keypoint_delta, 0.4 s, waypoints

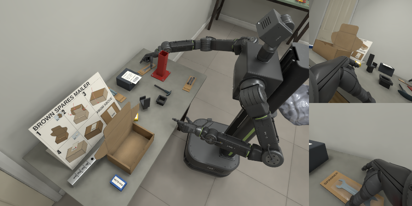R 4 954 1108, -31 84 -45, -83 0 56, 61, tips 13 -11 103, 13 89 104, 5 37 62, -8 34 55, -18 33 50. L 220 921 611, -43 33 84, 89 29 34, 61, tips 13 11 103, 13 -89 104, 5 -37 63, -8 -34 56, -18 -33 50. Base. Camera 975, 6 79 61, 100 -7 0

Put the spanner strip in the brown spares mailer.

R500508500497500502504500497t500500500i500501500m500500500r500500501l501500500 L500500500496499498504501501t500500500i500500500m500501501r500500500l500500500 B500500500
